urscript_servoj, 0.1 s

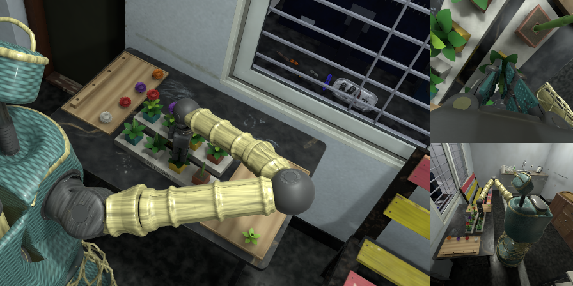R joints 128 58 48 135 97 70 -40, 519 -239 106, 0 0 -100, -95 -32 0, 11. Torso joints 534. Base. Camera -382 -664 1428, 60 20 -77, 48 -86 15
servoj([2.2267, 1.0151, 0.8319, 2.3619, 1.6979, 1.2263, -0.6976])
rq_move(230)
set_torso([0.534])
set_base([0.000, 0.000, 0.0000])

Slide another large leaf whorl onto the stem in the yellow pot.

servoj([2.2269, 1.0160, 0.8305, 2.3626, 1.6965, 1.2254, -0.6977])
rq_move(182)
set_base([0.000, 0.000, -0.0003])
